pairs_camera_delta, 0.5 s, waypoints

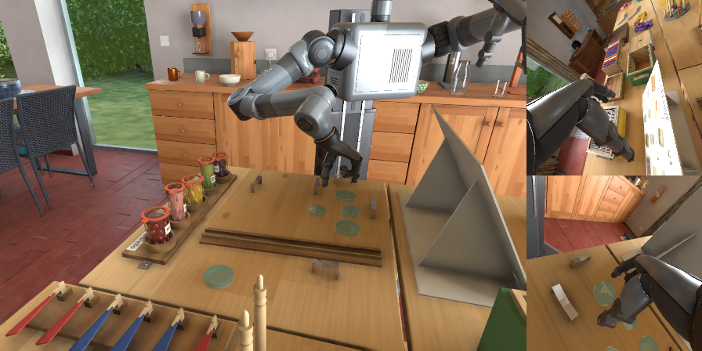R 217 14 934, -1 91 42, 98 -7 17, 51, tips 17 1 124, 28 92 125, 6 43 75, -13 40 66. L 475 -217 653, 0 91 41, -25 -40 88, 96, tips 17 13 122, 29 -106 123, 6 -107 125, -18 -107 121. Base. Camera 458, 0 -91 -41

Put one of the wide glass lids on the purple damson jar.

R: position x=+22 y=+17 z=+6 rotation rx=-0.4 ry=-3.2 rz=-2.0 grip=-1 thumb thumb_x=+0 thumb_y=+0 thumb_z=+0 index index_x=+0 index_y=-1 index_z=+0 middle middle_x=+0 middle_y=+0 middle_z=+0 ring ring_x=+0 ring_y=+0 ring_z=-1 | L: position x=+0 y=+0 z=+0 | base forward=+0 left=+0 turn_left=+0.0
